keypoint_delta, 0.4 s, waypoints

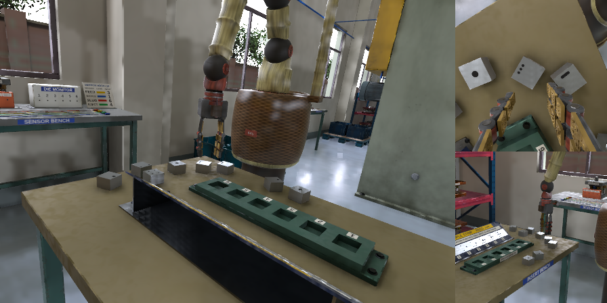R -40 237 868, 0 100 1, 93 -1 38, 52. Base. Camera 1176, 3 26 97, 99 -10 0

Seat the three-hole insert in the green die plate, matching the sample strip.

R492505515527500446472500553 B500500500
